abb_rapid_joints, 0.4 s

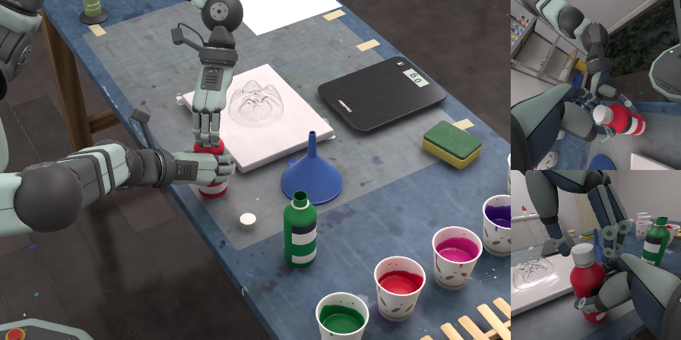R joints 105 -8 62 101 20 44 24, 438 252 81, -1 82 -58, 100 1 0, 51, tips 13 5 105, 18 67 106, 3 70 106, -11 66 102. L joints 157 32 -5 110 -13 -48 -95, 437 253 146, 1 0 -100, -6 100 0, 48, tips 13 -9 105, 17 -70 106, 3 -70 105, -11 -70 102. Torso joints 654. Camera 849 -787 1104, -22 69 -69, 96 27 -3
T_ROB_R: MoveAbsJ [104.5,-8.2,61.7,101.1,19.6,44.5,23.7], vmax, fine, tool0;
T_ROB_R: g_MoveTo 50.6;
T_ROB_R: Set_thumb [12.9,5.5,104.8];
T_ROB_R: Set_index [17.6,67.3,105.7];
T_ROB_R: Set_middle [3.5,70.1,105.6];
T_ROB_R: Set_ring [-10.9,66.2,102.3];
T_ROB_L: MoveAbsJ [156.5,32.3,-4.7,109.8,-12.7,-48.3,-94.8], vmax, fine, tool0;
T_ROB_L: g_MoveTo 47.9;
T_ROB_L: Set_thumb [12.7,-9.2,104.6];
T_ROB_L: Set_index [17.4,-69.6,105.6];
T_ROB_L: Set_middle [3.2,-69.8,105.0];
T_ROB_L: Set_ring [-10.5,-70.1,102.2];
Set_torso [654.2];

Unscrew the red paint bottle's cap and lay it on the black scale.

T_ROB_R: MoveAbsJ [103.9,-8.6,60.8,100.5,18.5,44.6,23.1], vmax, fine, tool0;
T_ROB_R: g_MoveTo 30.5;
T_ROB_R: Set_thumb [15.9,49.2,91.6];
T_ROB_R: Set_index [17.1,43.3,99.3];
T_ROB_R: Set_middle [3.4,53.7,102.0];
T_ROB_R: Set_ring [-10.6,59.8,101.1];
T_ROB_L: MoveAbsJ [156.4,32.3,-4.6,109.7,-12.7,-48.4,-94.7], vmax, fine, tool0;
T_ROB_L: g_MoveTo 48.0;
T_ROB_L: Set_thumb [12.8,-8.9,104.6];
T_ROB_L: Set_index [18.1,-69.5,105.6];
T_ROB_L: Set_ring [-10.6,-69.9,102.2];
